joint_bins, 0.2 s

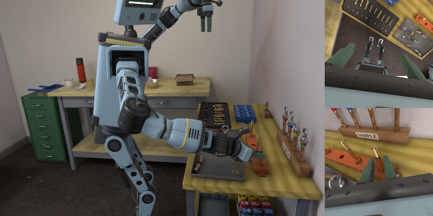R joints 8 71 -17 87 133 -10 -65, 506 -540 68, 88 19 -44, 21 -98 0, 22. L joints 143 4 -93 55 124 -111 57, 453 26 536, 1 0 -100, 0 -100 0, 110. Torso joints 497. Base. Camera 71 -1334 558, 8 95 -31, 99 -10 -6

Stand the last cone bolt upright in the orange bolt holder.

113 132 142 134 132 129 126 52 128 128 128 128 128 128 128 255 128 128 128 128
